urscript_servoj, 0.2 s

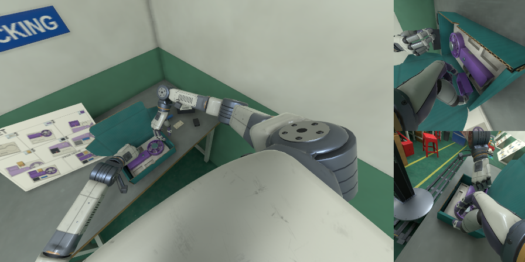R joints 48 27 -54 64 92 -90 -68, 508 -139 901, -30 -5 -95, -17 99 0, 20, tips 15 29 124, 24 64 126, 7 65 126, -10 40 66, -22 39 59. L joints 23 28 -53 99 17 -42 -46, 555 68 869, 72 19 -67, -10 98 16, 36, tips 15 -12 124, 15 -82 125, 6 -45 62, -10 -42 56, -22 -42 51. Torso joints 819. Base. Camera 107 -42 1518, 45 -33 -83, -60 -80 0
servoj([0.8383, 0.4631, -0.9383, 1.1249, 1.5993, -1.5627, -1.1922]) # right
rq_move(201) # right
set_thumb([0.015, 0.029, 0.124]) # right
set_index([0.024, 0.064, 0.126]) # right
set_middle([0.007, 0.065, 0.126]) # right
set_ring([-0.010, 0.040, 0.066]) # right
set_little([-0.022, 0.039, 0.059]) # right
servoj([0.4035, 0.4964, -0.9302, 1.7208, 0.3031, -0.7325, -0.7985]) # left
rq_move(159) # left
set_thumb([0.015, -0.012, 0.124]) # left
set_index([0.015, -0.082, 0.125]) # left
set_middle([0.006, -0.045, 0.062]) # left
set_ring([-0.010, -0.042, 0.056]) # left
set_little([-0.022, -0.042, 0.051]) # left
set_torso([0.819])
set_base([0.000, 0.000, 0.0000])

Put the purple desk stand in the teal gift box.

rq_move(202) # right
set_thumb([0.016, 0.029, 0.124]) # right
set_little([-0.021, 0.039, 0.059]) # right
servoj([0.3987, 0.4879, -0.9381, 1.6704, 0.3086, -0.6845, -0.8068]) # left
rq_move(199) # left
set_thumb([0.016, -0.025, 0.123]) # left
set_index([0.016, -0.070, 0.124]) # left
set_ring([-0.010, -0.043, 0.056]) # left
